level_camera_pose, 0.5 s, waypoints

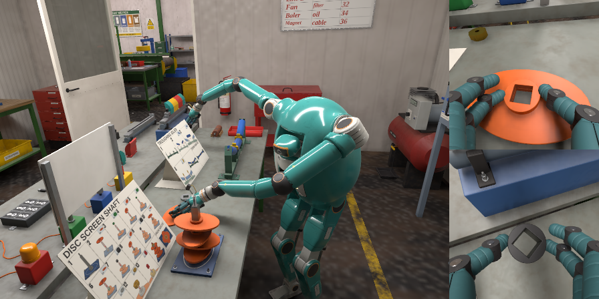R -276 617 1975, -48 81 34, 49 -8 87, 45, tips 0 -27 145, 12 39 147, -12 32 148. L -252 773 1154, -87 49 5, 14 15 98, 45, tips 0 27 147, 12 -39 147, -12 -32 149. Base. Camera 1580, -1 38 92, 100 4 0
R431654744452581534549492587045t500500500i500500500m500500500 L437693539413549505514515598045t500500500i500500500m500500500 B500500500

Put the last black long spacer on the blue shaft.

R421627726447581525533492594030t500511497m500486497 L437694538414550505514515598031t500490498m500513498
